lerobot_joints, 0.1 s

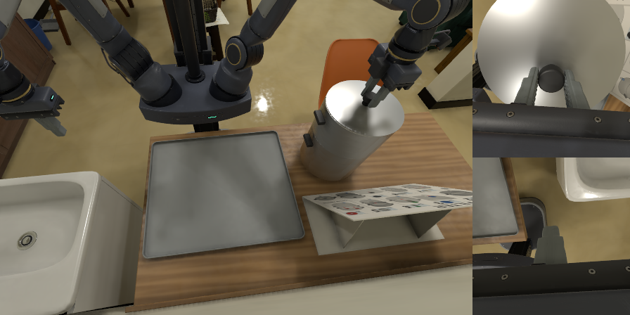R joints -39 7 -48 94 -15 79 -5, 399 -319 290, 0 0 -100, 0 -100 0, 0. L joints 38 12 13 70 -21 89 -114, 394 495 318, 0 0 -100, 100 4 0, 32. Torso joints 519. Base. Camera 784 89 735, -50 6 -86, 11 99 1
{"right_j1.pos": -39.5, "right_j2.pos": 7.2, "right_j3.pos": -47.6, "right_j4.pos": 93.9, "right_j5.pos": -14.9, "right_j6.pos": 78.9, "right_j7.pos": -5.5, "right_grip.pos": 0, "left_j1.pos": 37.9, "left_j2.pos": 11.8, "left_j3.pos": 13.1, "left_j4.pos": 70.4, "left_j5.pos": -20.8, "left_j6.pos": 89.2, "left_j7.pos": -114.1, "left_grip.pos": 29, "t1.pos": 518.7, "forward.pos": 0.0, "left.pos": 0.0, "turn_left.pos": 0.0}

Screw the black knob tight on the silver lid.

{"right_j1.pos": -39.5, "right_j2.pos": 7.1, "right_j3.pos": -47.6, "right_j4.pos": 93.9, "right_j5.pos": -15.0, "right_j6.pos": 78.9, "right_j7.pos": -5.4, "right_grip.pos": 0, "left_j1.pos": 38.3, "left_j2.pos": 12.1, "left_j3.pos": 13.6, "left_j4.pos": 70.3, "left_j5.pos": -21.1, "left_j6.pos": 89.7, "left_j7.pos": -120.4, "left_grip.pos": 38, "t1.pos": 518.6, "forward.pos": 0.0, "left.pos": 0.0, "turn_left.pos": 0.0}
